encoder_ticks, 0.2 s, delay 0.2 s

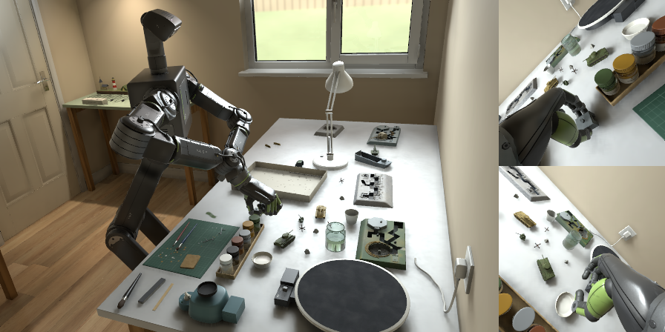R joints 27 97 -59 128 34 -43 73, 360 -402 903, -1 0 -100, 99 -17 -1, 12, tips 18 28 107, 17 66 108, 6 44 74, -10 40 66, -21 38 59. L joints 53 1 -103 94 15 -71 79, 338 -148 776, 0 0 -100, -86 51 0, 24, tips 15 -25 125, 24 -64 126, 6 -64 125, -10 -40 65, -21 -39 59. Torso joints 464. Base. Camera 330 -1486 1567, 0 91 -41, 100 -3 -7
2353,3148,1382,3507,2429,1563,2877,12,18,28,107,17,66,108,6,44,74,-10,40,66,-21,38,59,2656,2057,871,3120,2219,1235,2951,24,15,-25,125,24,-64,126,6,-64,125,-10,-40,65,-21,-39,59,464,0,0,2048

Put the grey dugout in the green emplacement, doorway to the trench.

2353,3148,1381,3506,2429,1563,2877,12,18,28,107,17,66,108,6,44,74,-10,40,65,-21,38,59,2679,2058,873,3144,2240,1217,2956,8,17,-40,121,23,-55,123,6,-57,122,-10,-40,61,-20,-40,54,464,0,0,2048
